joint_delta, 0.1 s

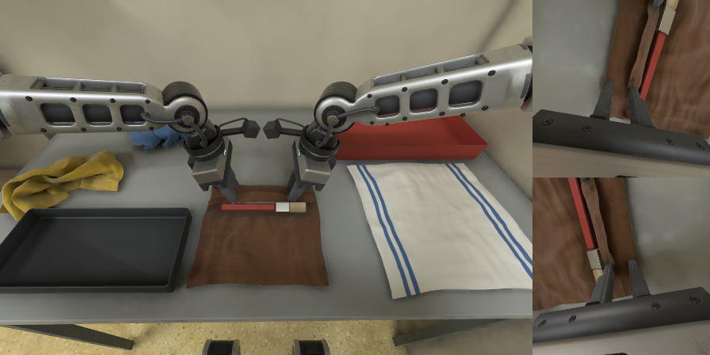R joints 101 29 -117 102 -79 54 -23, 425 -58 26, 0 24 -97, 100 0 0, 24. L joints 91 35 -104 103 -87 63 -23, 425 73 26, 0 -24 -97, -100 -1 0, 24. Torso joints 346. Base. Head 0 49. Camera 118 0 417, 66 0 -75, 0 -100 0

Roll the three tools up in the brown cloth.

B500500500 E500501
